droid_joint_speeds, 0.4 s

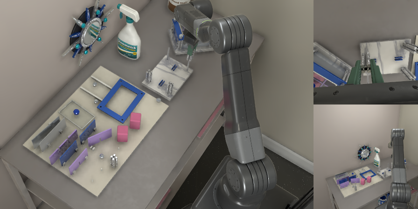R joints 37 54 62 1 64 -39, 518 -425 154, 0 1 -100, -3 100 1, 19. Torso joints 537. Base. Camera 78 642 1445, 26 -49 -83, -82 -57 8

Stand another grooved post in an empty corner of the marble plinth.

[0.00, 0.14, 0.05, 0.00, -0.18, 0.00, 1.00, 0.000, 0.000, 0.000, 0.000]
